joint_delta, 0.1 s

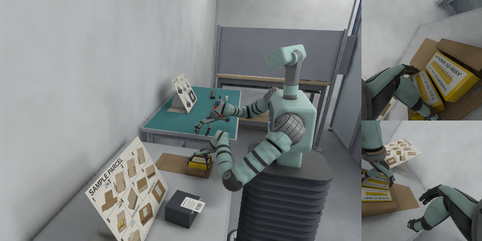R joints 28 49 -29 129 58 -66 46, 442 -118 134, 23 27 -94, 77 53 34, 50, tips 13 8 104, 18 71 105, 3 71 105. L joints 41 26 -57 114 49 -127 110, 424 68 30, 5 17 -98, -100 0 -5, 81, tips 9 10 103, 20 -95 101, 2 -95 104. Torso joints 289. Base. Camera 261 1252 787, 20 -90 -38, -97 -23 2

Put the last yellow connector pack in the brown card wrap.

R502500500501501497502499t500500500i500500500m500499500 L498508490498484522498500t501501500i501499499m500499499 B500500500
